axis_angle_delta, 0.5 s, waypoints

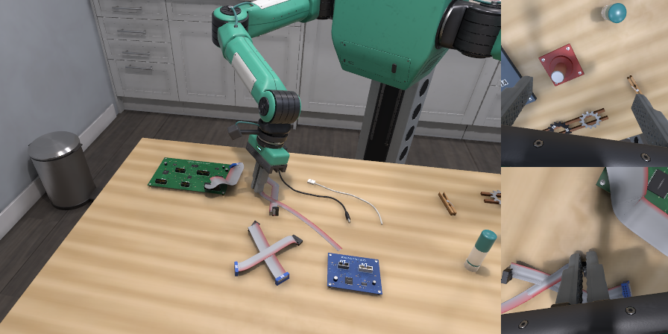R 684 36 22, 25 -7 -97, -30 -95 0, 6. L 464 523 188, 0 0 -100, 0 -100 0, 110. Camera 1176 502 603, -56 -56 -61, -70 71 -1

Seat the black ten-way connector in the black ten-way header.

right position: 0.1 -0.5 5.3; rotation: -0.69 0.61 -0.39 0.5; gripper: 0.0
left position: 0.1 -0.1 0.0; rotation: 0.96 -0.29 -0.02 0.1
